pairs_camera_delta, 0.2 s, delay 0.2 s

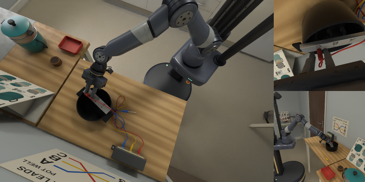R -247 12 641, -44 77 46, 84 54 -10, 26. Base. Camera 751, 7 -29 -95

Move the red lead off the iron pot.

position x=+21 y=-17 z=-13 rotation rx=-0.6 ry=-0.2 rz=+0.0 | base forward=+0 left=+0 turn_left=+0.0
